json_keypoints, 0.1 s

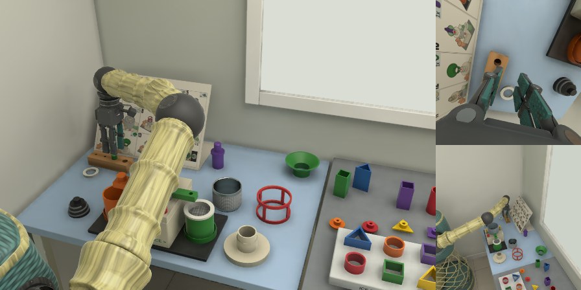R 837 176 108, -11 0 -99, -99 0 11, 33. Base. Camera -293 -594 926, 80 28 -53, 32 -95 -1
{"arm": {"points": [850.2, 176.2, 227.5, 863.1, 176.1, 105.3, 810.7, 175.9, 111.1]}, "base": [0.0, 0.0, 0.000]}

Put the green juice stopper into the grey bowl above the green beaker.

{"arm": {"points": [862.9, 194.9, 215.5, 887.3, 194.6, 95.1, 834.6, 194.9, 95.9]}}
